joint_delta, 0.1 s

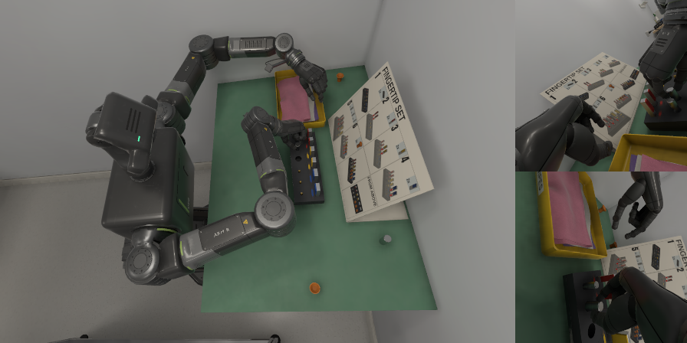R joints 101 -10 -91 89 48 -89 56, 472 169 60, 26 -32 -91, 81 59 3, 7, tips 15 31 124, 16 60 126, 7 45 62, -10 43 56, -22 41 51. L joints 99 71 -91 83 149 -48 -69, 570 318 114, 28 -42 -87, -48 72 -50, 14, tips 15 -26 124, 15 -68 126, 6 -43 74, -10 -40 66, -21 -39 60. Torso joints 202. Base. Camera 394 -324 846, -9 46 -89, 99 -9 -14

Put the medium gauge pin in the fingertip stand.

R500501500502500500501501t500499500i500501500m500500500r500500500l500500500 L500500500500500500500501t500500500i500501500m500500500r500500499l500500500 B500500500
